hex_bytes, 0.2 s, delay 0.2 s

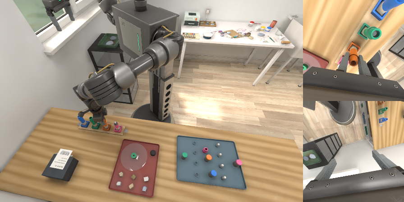R -467 295 785, -6 100 7, -23 5 -97, 110. L -318 746 443, 1 100 0, -19 0 98, 27. Base. Camera 1646, -1 78 63, 100 2 0

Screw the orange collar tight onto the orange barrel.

8008008008008008000007FF8008047F87F1D14FF2800800800
